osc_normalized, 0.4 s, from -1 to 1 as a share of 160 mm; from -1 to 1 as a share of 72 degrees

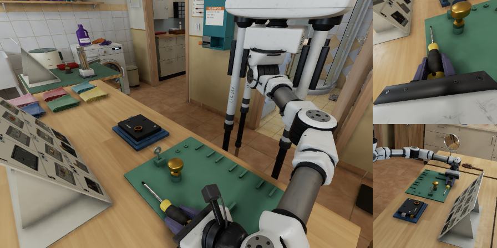R 852 3 25, -19 -85 -49, -97 22 0, 33. Base. Camera 1050 165 435, -70 -48 -52, -56 83 -1

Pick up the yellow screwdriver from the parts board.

[-0.018, -0.006, 0.204, 0.058, -0.015, -0.045, 0.99, 0.000, 0.000, 0.000]
